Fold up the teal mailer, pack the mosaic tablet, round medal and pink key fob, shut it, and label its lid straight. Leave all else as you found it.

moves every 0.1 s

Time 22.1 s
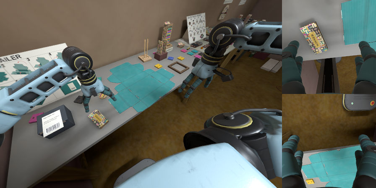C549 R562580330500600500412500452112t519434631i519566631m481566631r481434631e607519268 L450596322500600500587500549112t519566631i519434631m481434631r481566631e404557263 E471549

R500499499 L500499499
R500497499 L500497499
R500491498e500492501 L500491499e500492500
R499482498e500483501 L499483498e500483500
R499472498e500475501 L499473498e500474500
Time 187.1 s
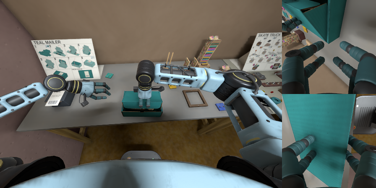C555 R505618323501600509499509400057t519465631i519538631m481537631r481464631e579564303 L450611331566568532430571494030t518528631i519482630m481483630r481517630e374561252 E500554

R501517492518500500500i500498500m500498500r500502500 L447527485495461492500t500494499i500508498m500507498r500493498
R501517493517500500500t500499500i500500499m500500499r500499500 L447527485495460492500t500485495i500522491m500522491r500479491
R501513495512500501500t500498500i500502500m500502500r500498500 L447528486495460492500t500498500i500501500m500501500r500499500e501469471
R501508497507500501500t500497500i500502500m500502500r500497500 L447527486495460493500t500500502i500490503m500490503r500510503e503471480
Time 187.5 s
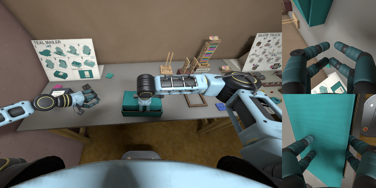C555 R505622322501597526499526403060t519463631i519540631m481540631r481463631e581565302 L433620328553565554446576463011t518519629i519491628m481491628r481509628e372548240 E500554

Ri500502500m500502500 L453522488496466493500e503480485
Rt500498500r500497500 L461517488497472494500e502494481
Ri500501500m500501500 L467512490498477495500e501509473
Rt500499500r500498500 L464510490501478495500
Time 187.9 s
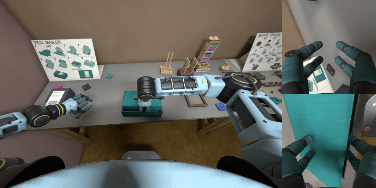C555 R505622322500596527499527404065t519461631i519542631m481542631r481460631e581566302 L419626325539564567465577446025t518521631i519480631m481480631r481520631e373544233 E500554

L455508487507479495500
L446507484513479496500
Rt500501500i500497500m500498500r500502500 L441506481517480496500
Rt500502500i500496500m500496500r500503500 L441505480518481496500
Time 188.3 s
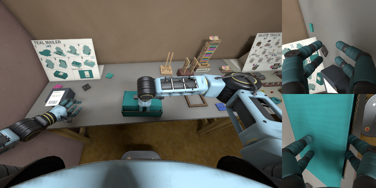C555 R505622322500596527499527404066t519460631i519543631m481543631r481459631e581566302 L401627321524553581481585451025t518521631i519479631m481479631r481521631e376553216 E500554

Rr500504500 L440505480518481495500
Rr500503500 L439504481519481496500
Ri500497500m500498500r500502500 L437503481519481496500
Rt500501500i500498500r500501500 L437503481519481497500
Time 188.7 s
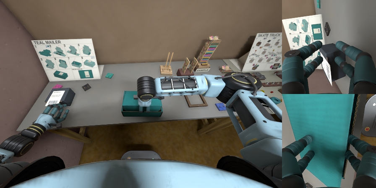C555 R505622322500596527499527404065t519461631i519542631m481542631r481460631e581566302 L382628316509534594494594466025t518521631i519479631m481479631r481521631e384564203 E500554

Rt500500501i500499500m500499500r500500501 L436502481519481497500
Rr500499500 L445502483516483497500
Rm500500501 L463501488511488498500
Rt500502500i500497500m500498500r500502500
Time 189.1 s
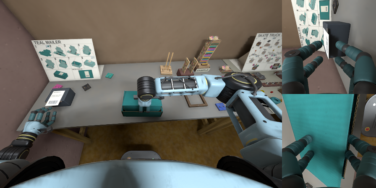C555 R505622322500596527499527404066t519460631i519542631m481543631r481459631e581566302 L365629311495518598501598482025t518521631i519479631m481479631r481521631e389573199 E500554

Rt500504499i500494500m500494500r500506500
Rt500505499i500492500m500491499r500508499
Ri500493500m500493500r500506500
Rt500502500i500496500m500497500r500503500
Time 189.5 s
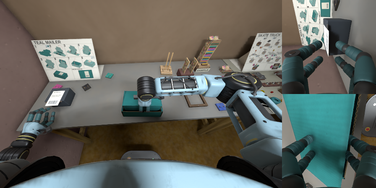C555 R505622322500596528499528404061t519462631i519539631m481539631r481462631e581566302 L364629311493518598502598482025t518521631i519479631m481479631r481521631e390574198 E500554

Rt500500501i500499500m500500501r500501500
Rt500499500i500501500m500501500r500499500
Ri500502500m500501500r500499500 L502499500
Rm500501500r500499500
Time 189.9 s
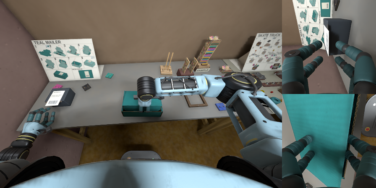C555 R505622322500596527499527404065t519461631i519542631m481542631r481460631e581566302 L364629311493518598501598483025t518521631i519479631m481479631r481521631e390575198 E500554

Rr500499500
Rt500500501 L501499500
hold
Rr500501500
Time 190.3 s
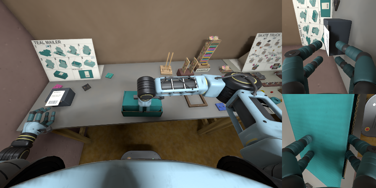C555 R505622322500596527499527404066t519460631i519543631m481542631r481459631e581566302 L364629311493518598501598482025t518521631i519479631m481479631r481521631e390575199 E500554

Rt500503500i500496500m500496500r500504500
R502501500499500500500i500495500m500495500 L501499500t500498500i500503500m500503500r500497500
R501501498494500500500t500501500i500498500m500498500r500501500 L500499507t500496499i500505499m500506499r500495499
R501501497488500500500t500498500i500502500m500502500r500498500 L500500514t500498500i500502500m500502500r500498500e499512508
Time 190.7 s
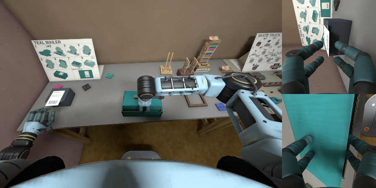C555 R505622322500597525499525403065t519460631i519542631m481542631r481460631e581566302 L364629312493518598501598483020t518518631i519482631m481483631r481518631e390575199 E500554

R501501495483500500500t500496500i500504500m500504500r500496500 L500501521e508528508
R502501494480500500500t500495500i500506500m500506500r500495500 L500502524e517541508
R502502494480500500500t500484500i500514500m500514500r500484500 L499502523500500500500e521544509
R502503494481500500500t500483500i500511500m500511500r500483500 L498501521e519540511
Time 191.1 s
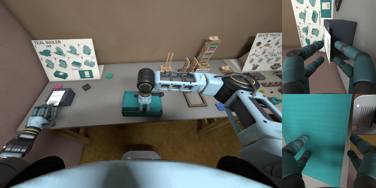C555 R505623320500600506499506400087t519448631i519551631m481551632r481449631e580567302 L364629320493517598501599483020t518518631i519482631m481482631r481518631e393585201 E500554

R501504495482500500500t500485499r500484499 L499501514e513527509
R501506495483500500500t500492499r500490499 L500500508e507515506
R500507496487500501500i500499500r500497500
R501509495t500506501i500493501m500493501r500510502
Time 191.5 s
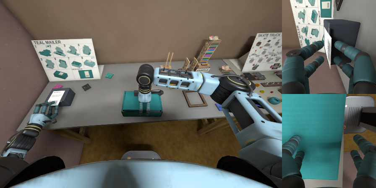C555 R505624318500600491499491400102t519437630i519555631m481556632r481437630e579568302 L364630323493517598501598483020t518518631i519482631m481482631r481518631e397592203 E500554

R501511494501500500500t500514503i500484502m500484502r500521503
R501512492510500500500t500521503i500475501m500475501r500531503
R499507493518500499500i500481500m500481500
R497502494521500500500t500509500i500495500m500495500r500512501e502493501
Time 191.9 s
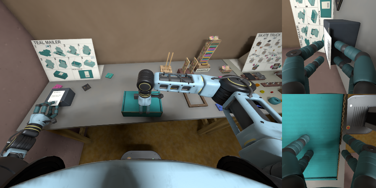C555 R505626317500600502498502400061t519456633i519533633m481534633r481460633e580569302 L364630322493517598501598483020t518518631i519482631m481482631r481518631e397592203 E500554

R496501496520500500500t500499499i500508500m500507500r500501500
R495500499518500500500t500489498i500521498m500521498r500483497
R494502499516500500500t500487498i500520498m500520498r500482497
R494503500515500500500t500491499r500486498
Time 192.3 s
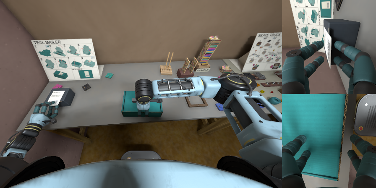C555 R503627317501598522498522402089t519446631i519551632m481552632r481448631e579567302 L364629322493517598501598483020t518518631i519482631m481482631r481518631e397592203 E500554

R496503508511500500500
R498502518
R500501527
R502498530
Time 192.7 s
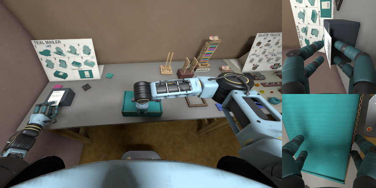C555 R502628323501596529498529404096t519444631i519557631m481557631r481444631e577567303 L364629322493517598501598483020t518518631i519482631m481482631r481518631e397592203 E500554

R503484525494500500500
R506467518489500501500
R511454520488500501500
R517451525i500498501m500498501
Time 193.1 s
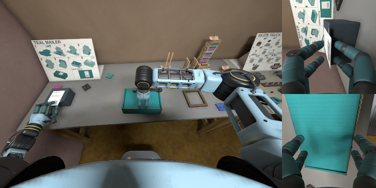C555 R504618330501598519498519402096t519444631i519557631m481557631r481444631e578563303 L364630322493517598501598483020t518518631i519482631m481482631r481518631e397592203 E500554

R516463523i500499501m500499500
R512478515
hold
hold
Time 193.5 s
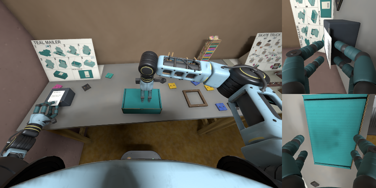C555 R507611335500599517498517402096t519444631i519556632m481556631r481444631e580559303 L364629322493517598501598483020t518518631i519482631m481482631r481518631e396592203 E500554

R501499500
hold
Rt500504500i500497500m500495500r500505500 Lt500495500i500505500m500505500r500496500
R503500500499504499500t500512500i500489500m500488500r500512500 Lt500494500
R505500501497509499500m500488500r500512500 Lt500494500i500505500m500505500r500496500
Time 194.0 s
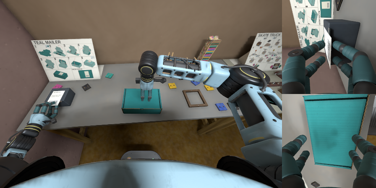C555 R508611335501599517497517401082t519451631i519550632m481549631r481451631e580559303 L364629322493517598501598483012t518514631i519486631m481486631r481515631e397592203 E500554

R507500502496513499500t500511500i500490500m500488500r500512500 Lt500494500i500505500m500505500r500496500
R508500502496515499500t500511500i500490500m500488500r500512500 Lt500494500i500505500m500505500r500496500
R509500502496515499500t500512500i500489500m500488500r500512500 Lt500494500i500505500m500505500r500496500
R509500502496515499500t500512500i500489500m500488500r500512500 Lt500495500i500505500m500505500r500496500
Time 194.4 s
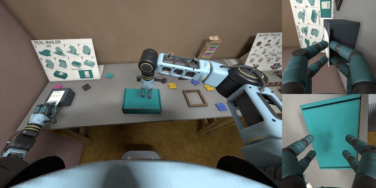C555 R510611336504599512482513402057t519465631i519538632m481536631r481465631e580560303 L364629322493517598501598483000t518507632i519491631m481491631r481511631e397592203 E500554

R509500502496515499500t500505500i500489500m500490500r500510500 Li500505500m500505500r500496500
R509500502496516499500t500505500i500494500m500495500r500505500 Li500501500r500496501
R509500503496516498500t500504500i500494500m500496500r500504500 Li500500499m500500499r500496500
R509500503496516498500t500502499i500497499r500503499 Lt500496498i500505498m500504498r500498499
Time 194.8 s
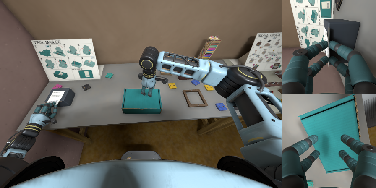C555 R512611337507600506466509407042t519472631i519530632m481528631r481472631e579560303 L364629322493517598501598483000t518506632i519491632m481492632r481507631e397592203 E500554

R509500503496515498500t500504499i500493499m500493499r500507499 Lt500494498i500508497m500508497r500497498
R509500502496515499500t500501500i500498500m500499500r500501500 Lt500495498m500508497
R509500502496515499500i500499500 L501494497
R509500502496516499500 L501488495r500496498
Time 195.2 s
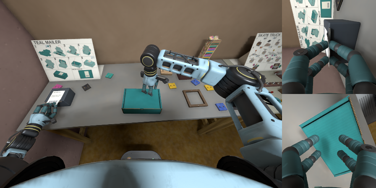C555 R515612338509600501451505413037t519473631i519527631m481526631r481474631e579560303 L364629322493517598501598483000t518505632i519492631m481494631r481508631e397591203 E500554

R509500503495516499500 L501478495504500500500
R509499502495516498500r500499500e497498501 L501470496509500501500i500506498m500505498
R509499502496515499500e498498501 L500465500514500501500
R509500502496515498500e499497501 L501463505515499501500e509510501
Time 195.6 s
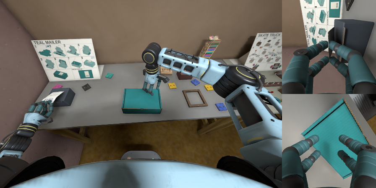C555 R517611338510599494437502423038t519473631i519527631m481527631r481473631e578560304 L364620322493509599501600491000t518505632i519492632m481494631r481508631e398591201 E500554

R509500503496515499500 L510465519507500501500
R509500503496516499500 L521468535496500500500
R509500503496516499500 L532471548487501499500
R509500503496516499500 L539473553482500499500
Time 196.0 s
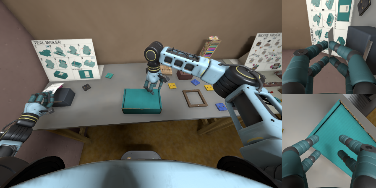C555 R520612340510599488425499434038t519473631i519527631m481527631r481473631e578560304 L369611332493512599501599488000t518505632i519492632m481494631r481508631e393588204 E500554

R509500502496515498500 L548477549481500499500
R510500502496515498500 L556482541483500499500
R510500502496515498500 L564489529488501499500e473475539
R510500502496516499500 L568494518494501500500e475468540
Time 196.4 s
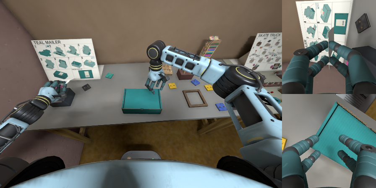C555 R523612340509598481415498448038t519473631i519527631m481527631r481473631e578561303 L386606345494528596502596472000t518505632i519492632m481494631r481508631e380577216 E500554

R509500502496516499500 L570498507500501500500e476460543
R509500502496516499500 L572500500503502500500e478453551
R509500502496515499500 L574502496505502500500
R509500503495515499500 L575503493505502499500
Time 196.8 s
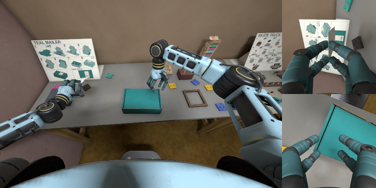C555 R525612341507597476407497463038t519473631i519527631m481527631r481473631e578561303 L408606346494527596501596473000t518505632i519492632m481494631r481508631e374564230 E500554

R510500503495515499500 L575504491505502499500e499468579
R510500503496516499500e500502500 L575505490505502499500e507482583
R510500502496516499500e501501500 L575505489504502500500e515497581
R509500502496516498500 L575506487503502500500e523514575
